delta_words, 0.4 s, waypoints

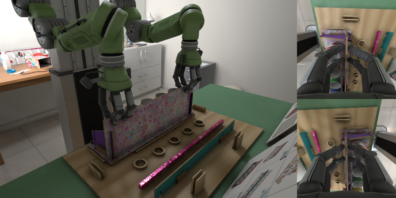R -91 273 496, 0 100 0, -71 0 70, 6, tips 19 -11 147, 18 11 147, -18 11 147, -18 -11 146. L 148 273 738, 0 100 0, 71 0 -70, 6, tips 18 10 146, 18 -11 146, -18 -11 147, -18 10 147. Base. Camera 1257, 0 40 92, 100 1 0

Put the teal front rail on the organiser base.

R up 3 open 5t500498499i500503499m500503499r500499500 L up 4 tipaway 0 open 3t500502500i500499500m500499500r500502500 B500500500
